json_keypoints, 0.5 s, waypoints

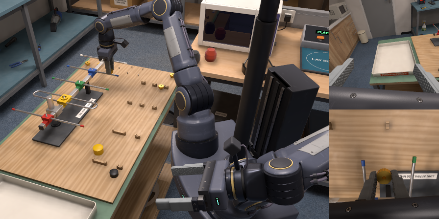R 301 -639 181, 0 0 -100, 50 86 0, 26. L 294 255 422, 84 -44 -31, -52 -81 -27, 110. Base. Camera 435 667 972, -23 -75 -62, -96 28 1
{"right": {"points": [301.6, -639.7, 301.4, 289.5, -659.2, 181.4, 312.7, -619.4, 181.4]}, "left": {"points": [193.0, 307.3, 458.8, 260.3, 201.8, 404.4, 328.0, 307.3, 439.0]}, "base": [0.0, 0.0, 0.000]}

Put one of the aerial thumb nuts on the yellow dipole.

{"right": {"points": [437.4, -583.1, 314.9, 438.0, -593.6, 194.9, 436.8, -573.6, 194.9]}, "left": {"points": [193.3, 307.5, 458.7, 260.7, 202.0, 404.3, 328.4, 307.4, 439.0]}, "base": [-0.1, 0.0, 0.000]}
